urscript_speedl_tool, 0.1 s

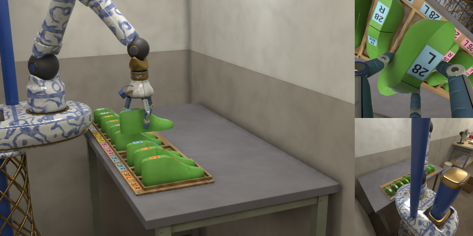R -133 479 1658, 0 100 1, -41 -1 91, 51, tips 0 -47 147, 22 16 147, -20 17 147. Base. Camera 1456, 0 27 96, 100 2 0

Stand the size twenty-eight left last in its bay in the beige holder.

speedl(in_tool([0.005, 0.012, 0.151, 0.06, 0.12, 0.00]), a=5)
rq_move(191)
set_thumb([0.000, 0.000, 0.000])
set_index([0.000, 0.000, 0.000])
set_middle([0.000, 0.000, 0.000])
set_base([0.000, 0.000, 0.00])
